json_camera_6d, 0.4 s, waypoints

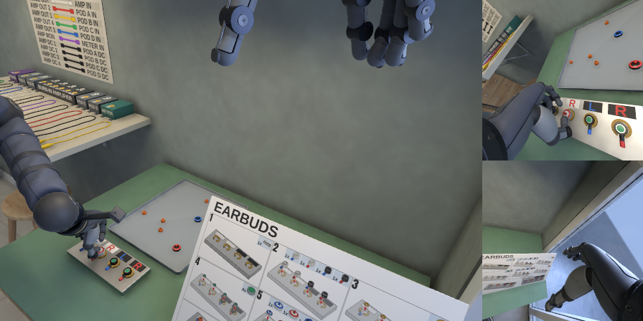R 45 -82 223, -6 87 49, 93 -13 34, 96, tips 15 -12 123, 21 106 124, 4 106 125, -13 107 122, -28 104 102. L -348 213 760, -6 87 49, 11 49 -86, 12, tips 17 -28 107, 18 -66 108, 7 -44 73, -10 -41 62, -22 -40 57. Base. Camera 618, 6 -87 -49
{"right": {"position": [0.045, -0.082, 0.223], "rotation": [-0.366, -0.476, 0.800, 0.929, -0.134, 0.345], "gripper": 0.096, "thumb": [0.015, -0.012, 0.123], "index": [0.021, 0.106, 0.124], "middle": [0.004, 0.106, 0.125], "ring": [-0.013, 0.107, 0.122], "little": [-0.028, 0.104, 0.102]}, "left": {"position": [-0.348, 0.213, 0.760], "rotation": [0.992, -0.006, 0.126, 0.113, 0.492, -0.863], "gripper": 0.012, "thumb": [0.017, -0.028, 0.107], "index": [0.018, -0.066, 0.108], "middle": [0.007, -0.044, 0.073], "ring": [-0.010, -0.041, 0.062], "little": [-0.022, -0.040, 0.057]}, "base": [0.000, 0.000, 0.000]}

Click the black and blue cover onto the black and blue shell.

{"right": {"position": [0.045, -0.082, 0.223], "rotation": [-0.366, -0.476, 0.800, 0.929, -0.134, 0.345], "gripper": 0.096, "thumb": [0.015, -0.012, 0.123], "index": [0.021, 0.106, 0.124], "middle": [0.004, 0.106, 0.125], "ring": [-0.013, 0.107, 0.122], "little": [-0.028, 0.104, 0.102]}, "left": {"position": [-0.289, 0.181, 0.790], "rotation": [0.997, 0.027, 0.067, 0.045, 0.491, -0.870], "gripper": 0.012, "thumb": [0.017, -0.027, 0.108], "index": [0.018, -0.066, 0.108], "middle": [0.007, -0.044, 0.073], "ring": [-0.010, -0.041, 0.065], "little": [-0.021, -0.040, 0.059]}, "base": [0.000, 0.000, 0.000]}
